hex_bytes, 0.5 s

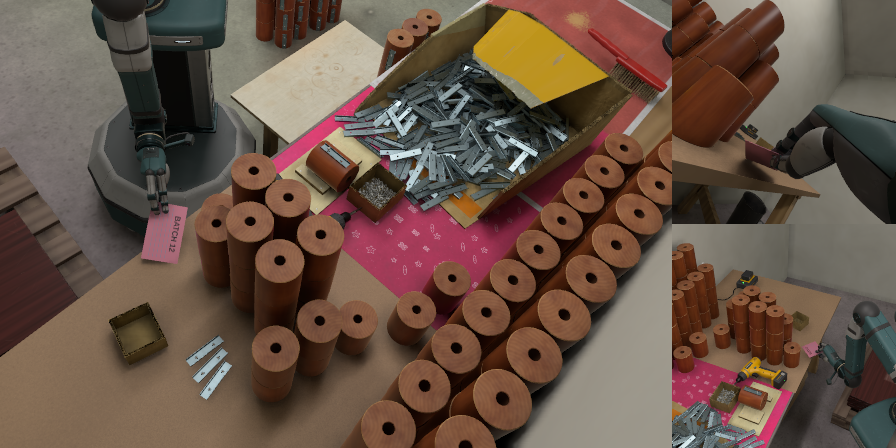R -242 1094 673, 19 59 -79, 6 -81 -59, 0, tips 15 37 124, 21 49 125, 4 54 125. Camera 1829, 11 85 51, 99 -13 0

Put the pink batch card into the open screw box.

83CA905969557EE811FFF800800800800800800800800800
